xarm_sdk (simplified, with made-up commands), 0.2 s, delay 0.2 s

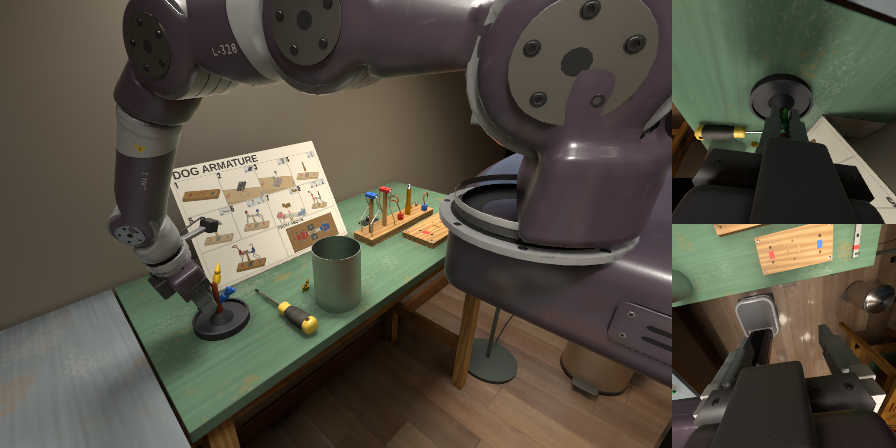R 331 -323 350, 0 0 -100, 0 -100 0, 94. L 545 305 64, 14 -30 -94, 99 6 12, 14. Base. Camera -14 450 466, 68 -59 -43, -67 -74 -4
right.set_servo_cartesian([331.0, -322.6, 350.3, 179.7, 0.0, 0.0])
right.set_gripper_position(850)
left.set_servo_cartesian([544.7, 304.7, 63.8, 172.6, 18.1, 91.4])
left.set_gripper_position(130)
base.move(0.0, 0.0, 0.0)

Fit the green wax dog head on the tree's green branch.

right.set_servo_cartesian([331.2, -322.6, 350.3, 179.8, 0.0, 0.0])
left.set_servo_cartesian([544.7, 304.1, 62.7, 172.6, 18.1, 91.4])
left.set_gripper_position(238)
base.move(-0.1, -0.1, 0.0)
